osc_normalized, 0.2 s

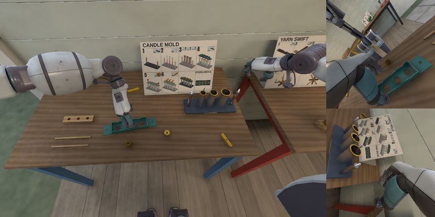R 648 -517 176, 34 -33 -88, 70 71 0, 45, tips 21 25 153, 30 90 155, 6 91 154. L 490 133 83, 4 -26 -96, 99 16 0, 76, tips 21 -10 153, 34 -106 155, 9 -106 154. Base. Head -3 55. Camera 105 -4 694, 57 -3 -82, -5 -100 0

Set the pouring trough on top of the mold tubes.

[0.000, 0.000, 0.000, 0.000, 0.000, 0.000, 0.25, 0.000, 0.000, 0.000, 0.000, 0.000, 0.000, 0.000, 0.000, 0.000, -0.048, 0.214, -0.090, 0.027, -0.002, -0.009, -0.27, 0.000, 0.000, 0.000, 0.000, 0.000, 0.000, 0.000, 0.000, 0.000, 0.000, 0.000, 0.000, 0.000, 0.000]
